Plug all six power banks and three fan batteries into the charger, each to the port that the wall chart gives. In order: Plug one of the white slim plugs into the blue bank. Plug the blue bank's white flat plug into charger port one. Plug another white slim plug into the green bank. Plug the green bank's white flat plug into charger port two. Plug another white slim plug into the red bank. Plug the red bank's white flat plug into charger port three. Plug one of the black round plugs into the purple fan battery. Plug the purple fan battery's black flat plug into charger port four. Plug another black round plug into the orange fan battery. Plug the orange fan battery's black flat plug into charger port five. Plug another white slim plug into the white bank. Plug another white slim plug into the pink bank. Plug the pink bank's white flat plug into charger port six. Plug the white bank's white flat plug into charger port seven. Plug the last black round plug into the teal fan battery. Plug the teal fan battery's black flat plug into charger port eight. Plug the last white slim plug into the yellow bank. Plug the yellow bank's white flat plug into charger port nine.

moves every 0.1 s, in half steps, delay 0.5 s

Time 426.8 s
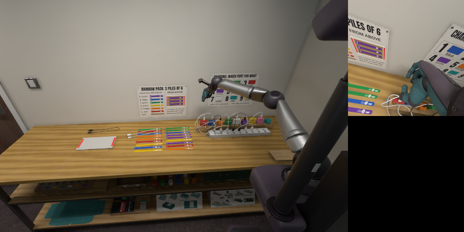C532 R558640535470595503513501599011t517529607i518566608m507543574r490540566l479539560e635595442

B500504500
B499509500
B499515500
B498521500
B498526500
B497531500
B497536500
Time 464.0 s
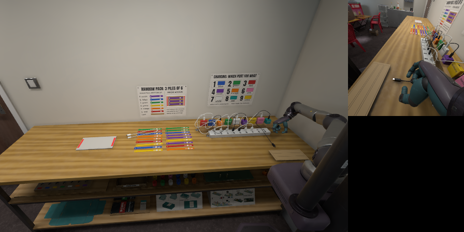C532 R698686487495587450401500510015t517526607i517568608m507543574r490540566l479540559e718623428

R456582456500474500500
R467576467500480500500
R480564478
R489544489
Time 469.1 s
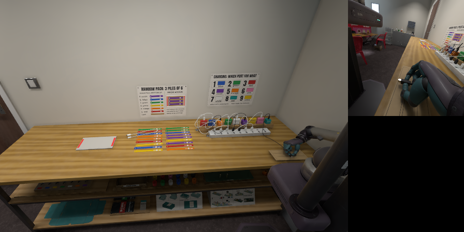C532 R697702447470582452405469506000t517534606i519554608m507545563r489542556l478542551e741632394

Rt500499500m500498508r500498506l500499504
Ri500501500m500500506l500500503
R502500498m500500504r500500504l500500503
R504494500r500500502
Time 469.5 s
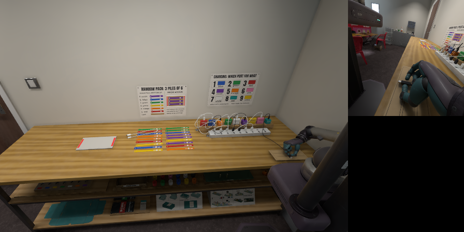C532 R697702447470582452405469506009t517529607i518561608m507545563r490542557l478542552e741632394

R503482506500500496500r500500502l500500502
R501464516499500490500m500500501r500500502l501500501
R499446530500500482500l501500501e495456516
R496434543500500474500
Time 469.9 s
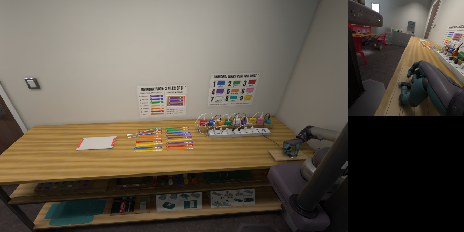C532 R697702447470582452405470506015t517526607i517569608m507543572r490540563l478540556e741632394

R495432555499500466500l500499501
R493436559497500462500
R493446557497500464500
R494458547498500472500
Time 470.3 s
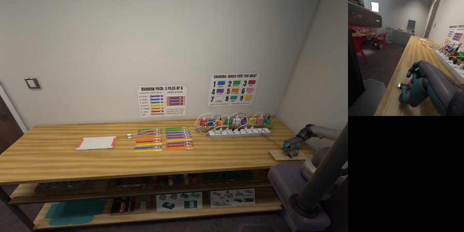C532 R698699449473583451404472506015t517526607i517569608m507543574r490540566l478540559e741630395

R494474529500500482500
hold
hold
hold
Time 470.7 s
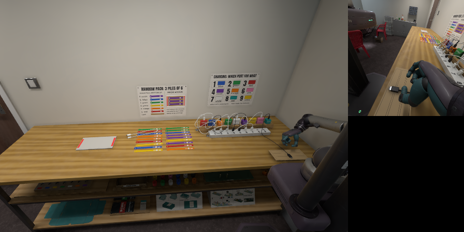C532 R698689457488586450401490507015t517526607i517569608m507543574r490540566l478539560e739620401

R499510486500496500500
R500524472500490500500
R502542452500486500500
R503556440500482500500
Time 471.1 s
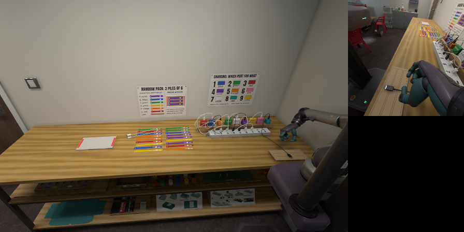C532 R698685462496587450400500507015t517526607i517569608m507543574r490540566l478539560e735613406

R503570440500482500500
R502578448500484500500
R501576466500488500500
R498566480
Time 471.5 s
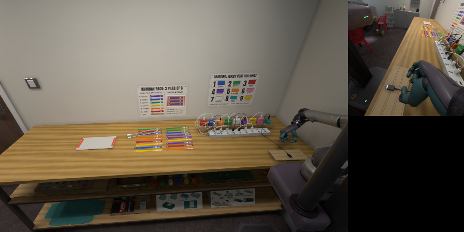C532 R698687460498587450400500504015t517526607i517569608m507543574r490540566l478539560e735614406

R499544490
hold
hold
hold
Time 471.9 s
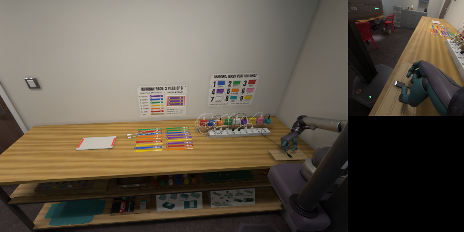C532 R699698451503587450400500494015t517526607i517569608m507543574r490540566l478539560e737617403

Rt500505500i500495500
hold
hold
Ri500496500
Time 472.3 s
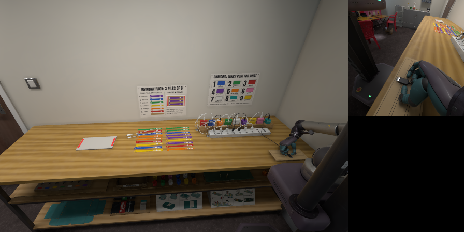C532 R699705450504587450400500492015t518526606i517568608m507543574r490540566l478539560e737621404

Ri500496501
Rt499501501i500496501
Rt499503501i500496501
Rt500502499i501498499
Rt501509495i502491495m500500497r500500498l501501498
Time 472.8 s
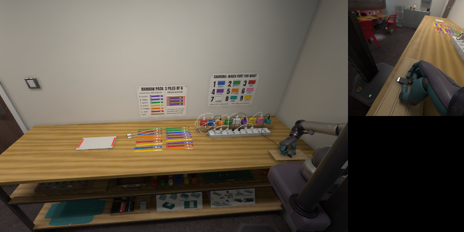C532 R699705450504587450400500492009t518530606i518564607m507543574r490540566l478539560e737621404

Rt501516491i503485491r500500497
Rt501517491i503484490m500500497l501501497
R500494496t501519490i503482490m500500497r500500497
R498484498502500500500m500500497r500500497l501500498
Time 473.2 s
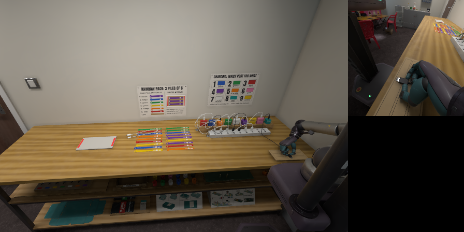C532 R698704450504587450400500492005t518532607i518560608m507543574r490540566l478539560e737621404

R495468506512500501500m500500497l500500498e509486483
R490450519526500502500t501515492i503486491m500500497r500500497l500500498
R483434536544500502500t500510495i502490494m500500497l500500498
R476424550559500505500t500508496i502491495m500500497r500501497l500501498
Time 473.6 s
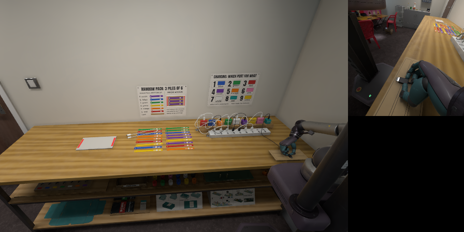C532 R699705450504587450400500492004t519532606i519560607m507543571r490541563l479540557e737622404

R469420565567498506500t500510495m500500497r500501497l500501498
R464422575571498506500t500512494i502489494m500501498l500501498
R461428584573498506500t500513493i502487492m500501498r500501498l500501498
R459436590573500506500t501515492i503485491m500501499
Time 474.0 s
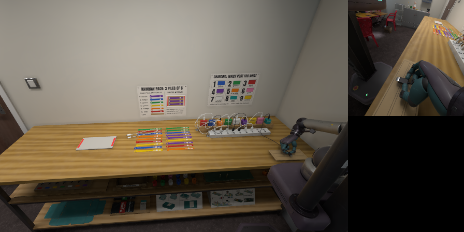C532 R698700452503590457400500492004t519532606i518560608m507543567r490540560l479540554e738619401

R460446594575498508500t502517491i504484490m500501499r500502499
R458456600575498508500t502519489i504482488
R457472606573498508500e507560493
R457488612573500508500
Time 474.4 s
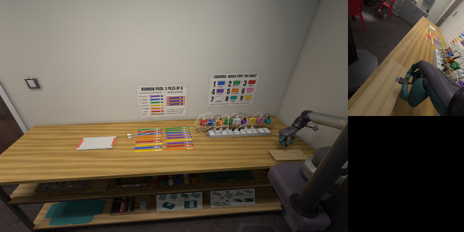C532 R693688464501600491400500491005t518532606i518560608m507544564r490541557l478541552e741613393

R456504616571500508500
R456516620569500506500
R456526622567498506500
R458532618565498507500
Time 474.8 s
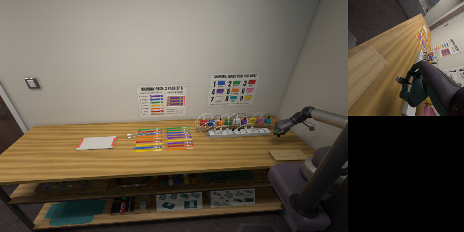C532 R687680480497595531400500490005t519532607i518560608m507545562r490543556l478542551e743614389

R465532603557500505500
R471528585547500504500
R480520554530500503500
hold
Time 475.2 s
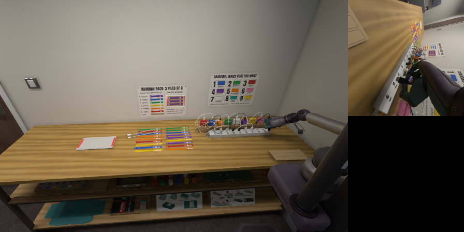C532 R680680501493577564401500490005t519533607i518560608m507545562r490543556l478542551e743627391

Rt500517490i503484489
Rt500513494i502488493
Rt499508496i501491495m500500499r500500499
Rt500508496
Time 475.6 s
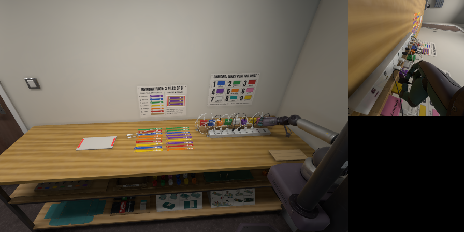C532 R674683518491554583401500489005t519533607i518560608m507545562r490543556l478542551e738645397

hold
Rm500500501r499500500
hold
hold
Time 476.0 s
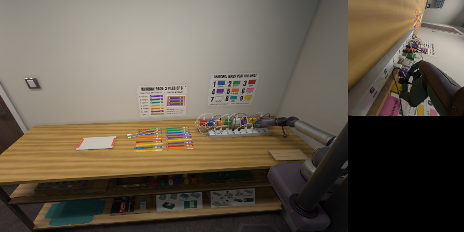C532 R673684520490550586401500489005t518533607i518560608m507545562r490543556l478542551e735651398

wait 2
R500510498502502500500
R500522498
R502532496500504500500
R502534496
R502528496
R500520498
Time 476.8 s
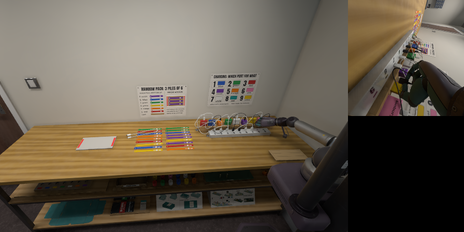C532 R673684520490550586401500489005t518532606i518560608m507545563r489543555l478542551e735651398

R500512498
R498508498
R498506498
R500506498
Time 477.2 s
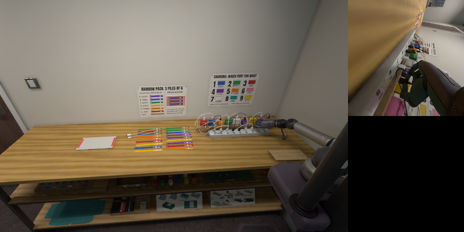C532 R674688520491550586400500490005t518532606i518560608m507545563r489543555l478542551e735653397

R500506498
R500506498
R500506498
hold
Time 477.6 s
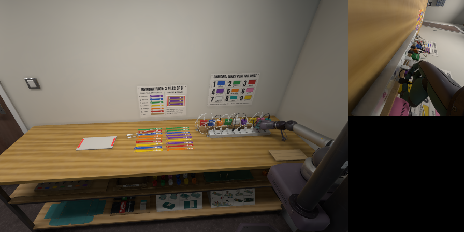C532 R674691520492550586400500491005t518532606i518560608m507545563r489543555l478542551e734655397

Rt501509495i502490494
Rt501511494i502488493
Rt502513493i503487492
Rt502515492i503485491
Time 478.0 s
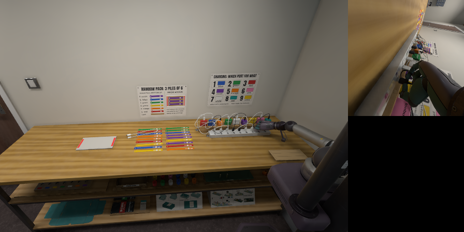C532 R674693520492550586400500491005t518532606i518560608m507545563r489543555l478542551e734656397

Rt502517491i503483489
Rt502518490i502482488
Rt502519489i501481488
R500502500
hold
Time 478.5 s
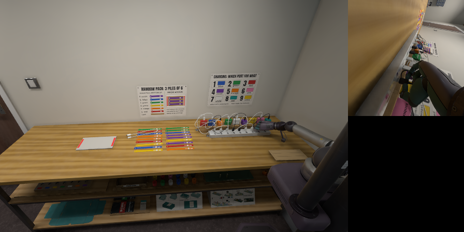C532 R674693520492550586400499491005t518533606i518560608m507545563r489543555l478542551e734656397

Rt503517490i504482489
Rt503519489i504481488
hold
hold
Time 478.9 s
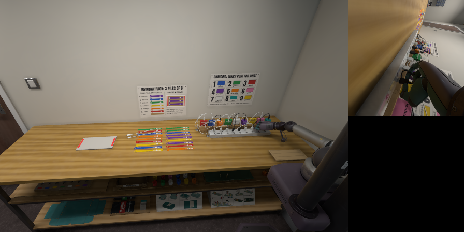C532 R674693520492550586400499491005t517533606i519560608m507545563r489543555l478542551e734656397

hold
hold
hold
hold
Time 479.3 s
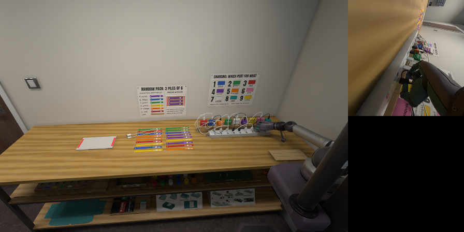C532 R674693520492550586400500491005t517533606i518560608m507545563r489543555l478542551e734656397

hold
hold
hold
hold
